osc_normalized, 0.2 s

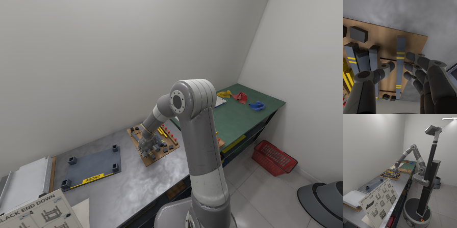R 540 192 63, 18 10 -98, -50 87 0, 25, tips 0 -25 175, 30 23 178, 0 22 178, -30 22 178. Base. Camera 24 138 806, 75 -17 -64, -22 -97 0

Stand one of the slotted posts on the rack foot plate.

[0.001, 0.000, -0.084, 0.000, 0.000, 0.000, 0.64, 0.000, 0.000, 0.000, 0.000, 0.000, 0.000, 0.000, 0.000, 0.000, 0.000, 0.000, 0.000, 0.000, 0.000, 0.000]
